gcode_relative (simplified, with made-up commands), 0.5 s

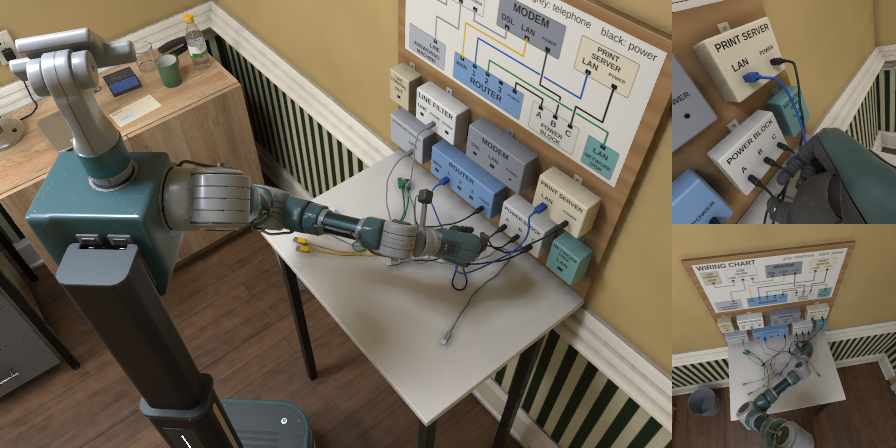R 269 -646 157, 73 -40 -55, -48 -88 0, 6, tips 15 32 124, 15 62 125, 6 43 74, -10 40 66, -22 39 60. Base. Camera -626 -485 1248, 64 11 -76, 8 -99 -8

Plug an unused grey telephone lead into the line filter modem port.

G91 G1 X-22.2 Y47.3 Z3.7 A0.7 B1.5 C19.8 S0.0
M100 (thumb) 0.2 5.8 0.1
M100 (index) 0.9 -5.7 0.2
